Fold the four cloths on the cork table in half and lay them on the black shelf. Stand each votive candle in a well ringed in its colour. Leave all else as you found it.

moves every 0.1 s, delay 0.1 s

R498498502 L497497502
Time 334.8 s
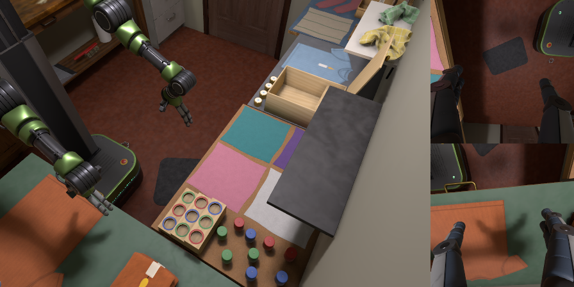C554 R389740367500600500586500449126t500425646i512574647m488574647e339655408 L455741467500600500414500551126t500575645i512426647m488426647e407641500

R498496501e503492498 L497495502e501496500
R498489501e503486498 L497488502e500489500
R498480501e503478498 L496479503e498486501
R498472502e502472498 L496471503e497481502
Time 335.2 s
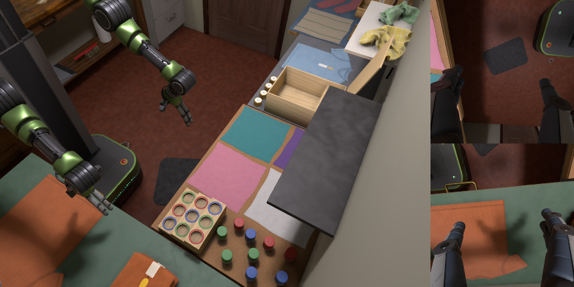C554 R389739367500600500586500449126t500425646i512574647m488574647e339654408 L455739467500600500414500551126t500575645i512426647m488426647e407640500

R498471502e503467498 L496469503e499473501
R498475502e504468497 L496473503e503470498
R499484502e505476497 Le504476497
Re504486497
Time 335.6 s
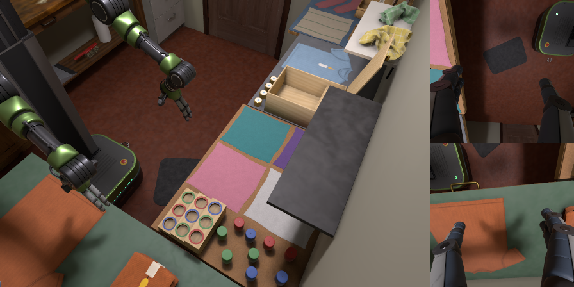C554 R389730367500600500586500449126t500425646i512574647m488574647e339646408 L455730467500600500414500551126t500575645i512426647m488426647e407633501

R499496501 L497496502e501495499
hold
hold
hold
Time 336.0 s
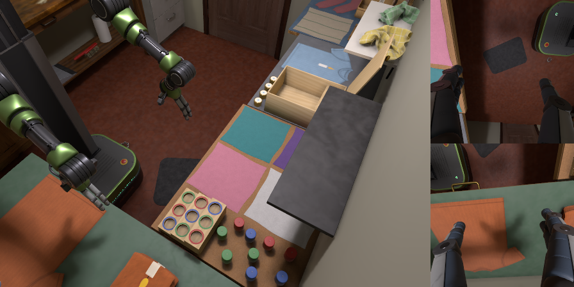C554 R389729367500600500586500449126t500425646i512574647m488574647e339644408 L455730467500600500414500551126t500575645i512426647m488426647e407630500

hold
R499500503499500498500t500507500i500493500m500493500 L497499502499500498500t500492500i500508500m500508500
R500503504497500496500t500512500i500488500m500488500 L496499502497500496500t500488500i500512500m500512500
R501505506496500493500i500489500m500489500 L493501502495500493500t500488500i500512500m500512500
